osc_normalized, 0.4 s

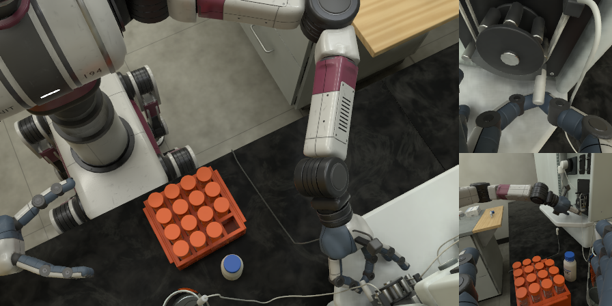R 428 -54 344, 21 98 -7, 97 -21 -8, 126, tips 0 -75 145, 23 74 147, 0 74 147, -23 74 147. L 726 363 197, 81 2 -58, 7 -99 7, 0, tips 0 11 141, 23 -83 142, 0 0 143, -23 -83 142. Camera 674 108 1109, -30 16 -94, 46 89 0

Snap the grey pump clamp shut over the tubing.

[0.000, 0.000, 0.000, 0.000, 0.000, 0.000, -1.00, 0.000, 0.000, 0.000, 0.000, 0.000, 0.000, 0.000, 0.000, 0.000, 0.000, 0.000, 0.000, -0.002, 0.000, 0.006, -0.006, 0.006, 0.000, 0.96, 0.000, 0.188, 0.104, 0.000, -0.137, -0.094, 0.000, -0.218, 0.190, 0.000, -0.137, -0.094]
